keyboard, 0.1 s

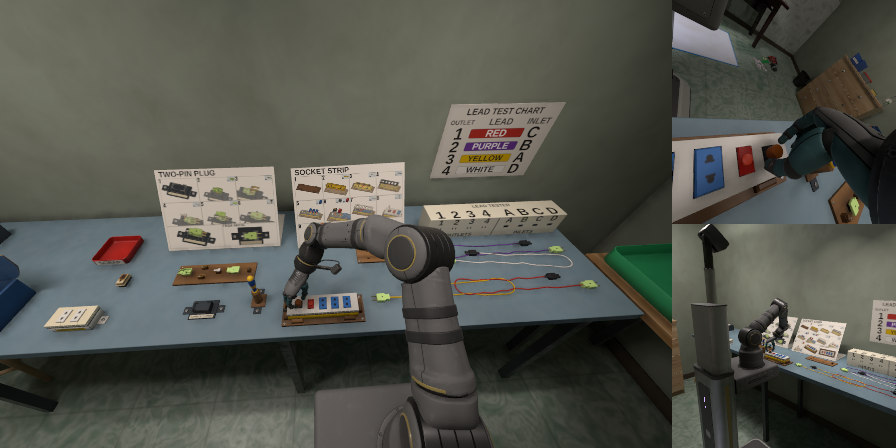R -111 660 381, 0 100 0, -71 0 -70, 16, tips 13 19 105, 13 59 106, 6 37 62. Base. Camera 725, 0 68 73, 100 0 0

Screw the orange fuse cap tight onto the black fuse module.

> x3 thumb 0 4 0 index 0 -4 0
